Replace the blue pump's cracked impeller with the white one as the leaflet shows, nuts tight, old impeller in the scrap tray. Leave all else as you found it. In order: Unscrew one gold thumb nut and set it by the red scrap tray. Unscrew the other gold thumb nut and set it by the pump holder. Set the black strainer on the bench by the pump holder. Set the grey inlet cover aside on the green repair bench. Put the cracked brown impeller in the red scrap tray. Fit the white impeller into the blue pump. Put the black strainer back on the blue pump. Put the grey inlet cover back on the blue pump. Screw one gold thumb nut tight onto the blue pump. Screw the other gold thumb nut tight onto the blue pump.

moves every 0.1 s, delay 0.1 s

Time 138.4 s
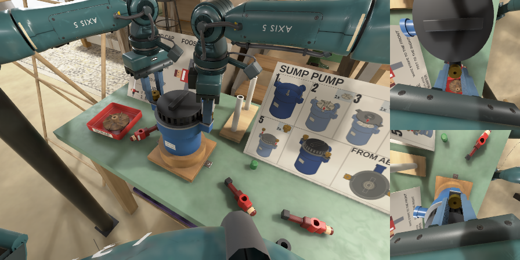C545 R508580341500600500488500401034e570519299 L473579363500600501429500430035e413530317 E511546

hold
R500498500500499500500 L500499500499498500500
R500491501500492500500 L500491500500491500500
R500484501500483500500 L500485500500482500500
R500488500500472500500 L500488500500468500500
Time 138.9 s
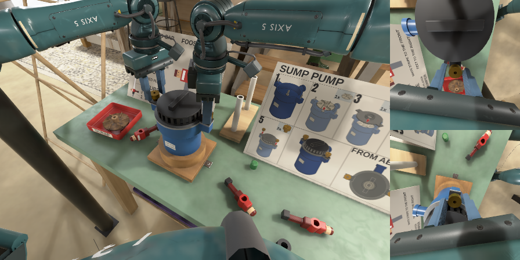C545 R508577341500600500497500400036e570518299 L473577363500600500436500423036e413528317 E511546

R500496499500463500500 L500496500500455501500
R500501500500459500500 L500500500500450501500
R500500500500458500500 L500501500500448500500e498495498
R500500500500459500500 L499500500500448500500
R500500500500459500500 L499500500501449501500
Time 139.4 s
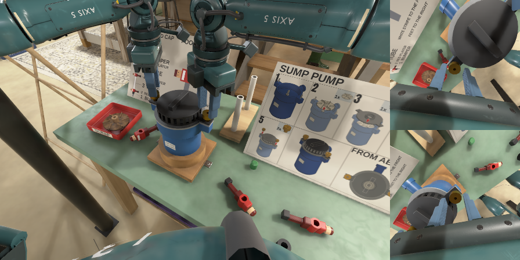C545 R508575341500600500564500423036e570520299 L473575363500600500519500402036e413526317 E511546

R500500500500458500500 L500501500500449501500
R500500500500458500500 L501500500500449500500
R500501500500459500500 L500499500501448500500
R500501500500459500500 L500500500501449501500
R500500500500458500500 L500500500500449501500e501494499
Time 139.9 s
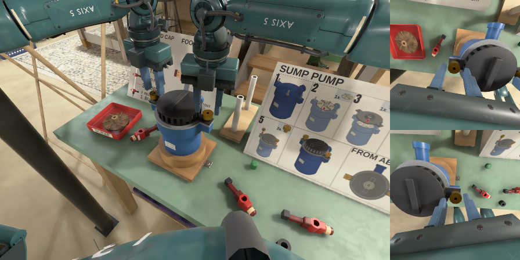C545 R508575341500600500600500492036e571523300 L472575363500600500592500461036e413526317 E511546

R500500500500458500500 L500500500500448500500
R500500500500459500500 L500500500500448500500
R500500500500459500500 L500500500500449500500
R500500500500458500500 L500500500500448501500
R500500500500458500500 L500500500500448501500
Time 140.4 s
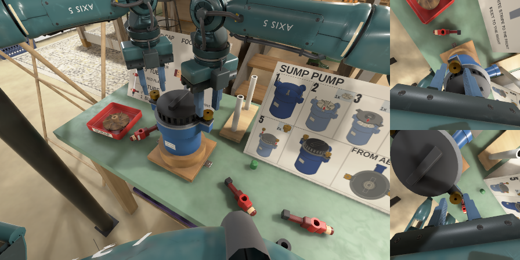C545 R508575341500600500575500566036e571525300 L473575363500600500583500555036e414523317 E511546

R500500500500459500500 L500500500500449500500
R500501500500460500500 L500501500500451500500e500494499
R500508500500468500500 L499508500500463501500
R500514500500477500496 L500513500500475501496
R500511500500481500500 L500511500500480500500
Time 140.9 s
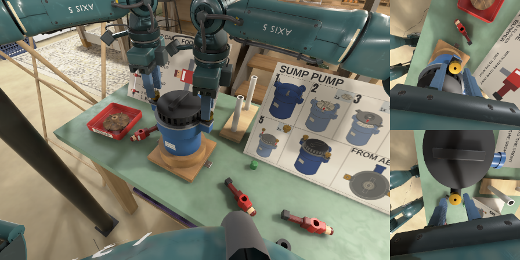C545 R508578341500600500515500599035e571528301 L472577363500600500514500599036e414523317 E511546

R500505500500482500500 L500506500500482500500
R500502500500489500500 L500502500500489500500
hold
R500500500 L500500500
R500500500500500500468 L500500500500500500468
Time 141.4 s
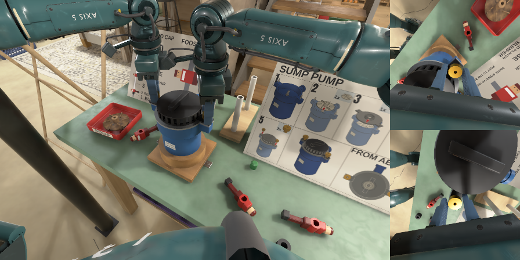C545 R508580341500600500494500600032e571529301 L473580363500600500493500600032e414523317 E511546

hold
hold
hold
R500499500500504500500 L500500499500504500500
R500499500500524500500 L500500499500523500500
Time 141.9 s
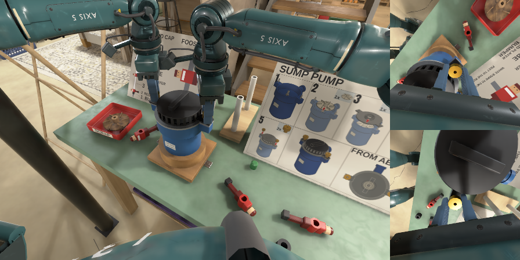C545 R508580341500600500494500600027e571529301 L473580363500600500493500600027e414523317 E511546

R500499500500544500500 L500500499500545500500
R500499500500553500500 L500500500500554499500
R500499500500551500500 L500500500500552499500
R500499499500532500500 L500500500500532500500
R500500499500512500500 L500500500500513500500
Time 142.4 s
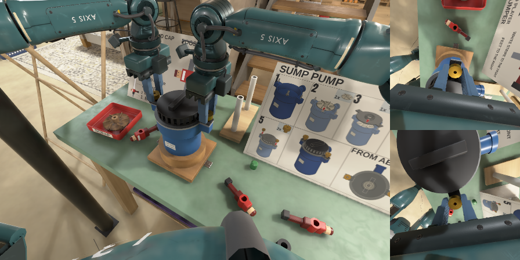C545 R508580341500600500567500575026e571528301 L472580363500600500565500576027e413526317 E511546

L500500500500504500500
hold
R499500499500503500500 L500500500500504500500
R499500499500518500500 L500500500500519500500
R499500499500531500500 L501500500500532500500
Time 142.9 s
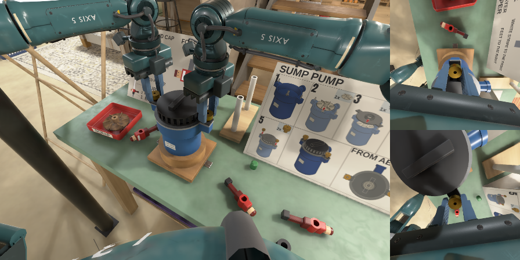C545 R508580341500600500574500568026e571527301 L472580363500600500572500569027e413526317 E511546

R499500499500523500500 L501500500500523500500
L501500500500509500500
hold
hold
R499500500500501500510 L501500501500500500510
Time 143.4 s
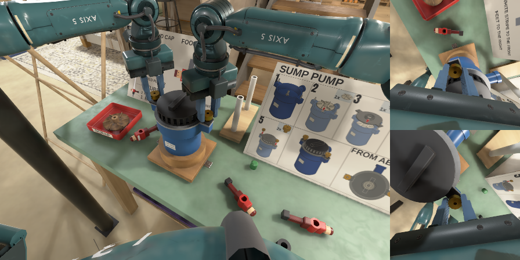C545 R508580341500600500588500547026e571527301 L472580363500600500588500547027e413526317 E511546

hold
L500500500
hold
R500498500 L500498500
R500492500 L500492500
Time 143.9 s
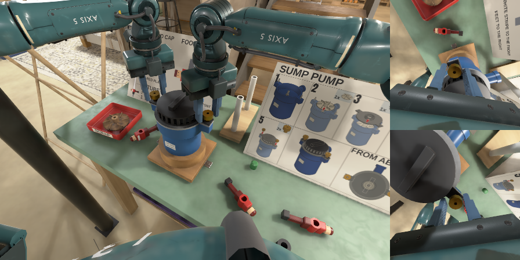C545 R508580341500600500589500546036e571527301 L473580363500600500589500546037e413526317 E511546

R500485499 L500485500
R501477499 L499476501e502487498
R503469498500500500540 L497469502500499500540e502484497
R507464496500500500540 L493464504500499500540
R510462494500500500540 L490462506500500500540
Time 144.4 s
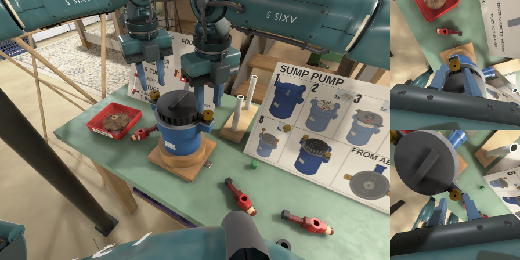C545 R509567340500600500589500546043e572520299 L472567363500600500588500547042e414519316 E511546

R512466492500500500540 L488466508500500500540
R513471492500500500540 L487471509500500500540
R513477493499500500540e510486493 L488477508500500500540
R510483494499500500535 L490483506500500500537
R506491496 L494491503
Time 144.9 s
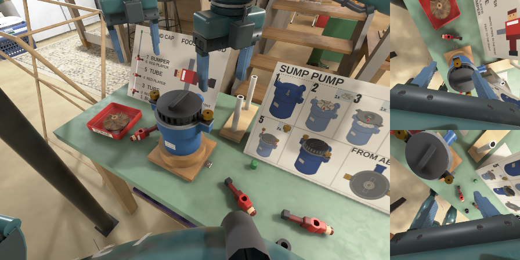C545 R516551336500600500589500546088e577512295 L465551368500600500588500547087e415514314 E511546

hold
hold
hold
hold
hold
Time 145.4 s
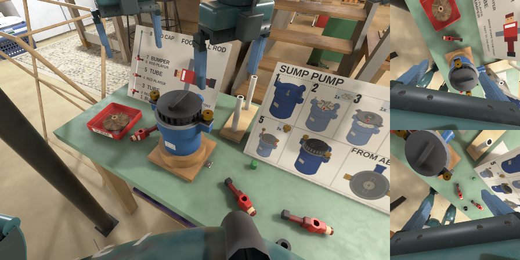C545 R517550336500600500589500546110e578512295 L464549368500600500588500547110e415514314 E511546

hold
hold
hold
hold
hold
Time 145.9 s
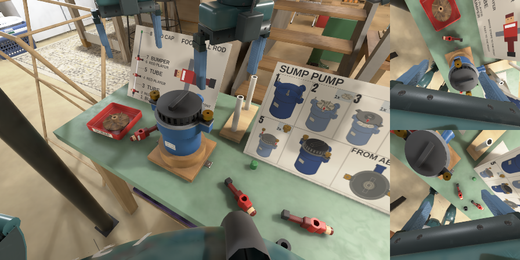C545 R517550336500600500589500546110e577512295 L464550368500600500588500547110e415514314 E511546

done
